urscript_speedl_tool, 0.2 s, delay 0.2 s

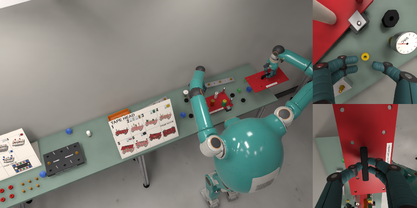R 725 1576 1273, 0 100 0, 38 0 -93, 9, tips 0 -13 144, 12 12 146, -12 13 146. L 242 1741 1263, -1 100 1, -93 -2 38, 29, tips 0 24 129, 12 -22 131, -12 -22 131. Base. Camera 2639, -3 83 55, 100 4 0

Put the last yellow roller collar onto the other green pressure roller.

speedl(in_tool([0.000, 0.000, 0.000, 0.00, 0.00, 0.00]), a=5) # right
rq_move(255) # right
set_thumb([0.000, 0.000, 0.000]) # right
set_index([0.000, 0.000, 0.000]) # right
set_middle([0.000, 0.000, 0.000]) # right
speedl(in_tool([-0.002, -0.002, 0.050, 0.00, 0.00, 0.00]), a=5) # left
rq_move(197) # left
set_thumb([0.000, 0.000, 0.000]) # left
set_index([0.000, 0.000, 0.000]) # left
set_middle([0.000, 0.000, 0.000]) # left
set_base([0.000, 0.000, 0.00])
